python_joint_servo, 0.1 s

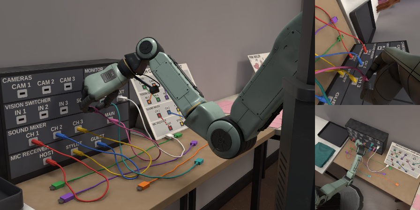R joints -56 27 104 32 -86 -87, 359 601 962, 44 51 -74, -76 65 0, 2, tips 21 38 130, 25 64 132, 8 54 76, -14 52 68. Torso joints 580. Base. Camera -597 243 1205, 96 15 -22, 16 -99 0
arm.servo_j([-0.976, 0.468, 1.820, 0.566, -1.500, -1.515])
arm.gripper.move(0.002)
arm.move_thumb(0.021, 0.038, 0.130)
arm.move_index(0.025, 0.064, 0.132)
arm.move_middle(0.008, 0.054, 0.076)
arm.move_ring(-0.014, 0.052, 0.068)
torso.move(0.580)
base.move(0.000, 0.000, 0.000)

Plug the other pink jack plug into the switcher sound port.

arm.servo_j([-0.958, 0.493, 1.789, 0.606, -1.540, -1.541])
arm.gripper.move(0.000)
arm.move_thumb(0.023, 0.047, 0.126)
arm.move_index(0.026, 0.055, 0.127)
arm.move_middle(0.008, 0.053, 0.076)
arm.move_ring(-0.014, 0.051, 0.067)
